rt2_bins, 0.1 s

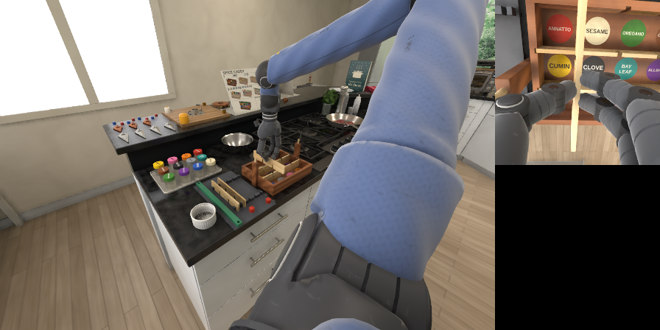R 413 -791 118, -1 -4 -100, -33 -94 4, 0, tips 0 -12 176, 15 11 178, -15 11 178. Base. Head -59 31. Camera 99 -87 544, 44 -73 -52, -86 -52 0

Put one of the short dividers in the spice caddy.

0 128 128 124 128 128 128 255 128 128 128 128 128 128 128 128 128 128 128 128 128 128
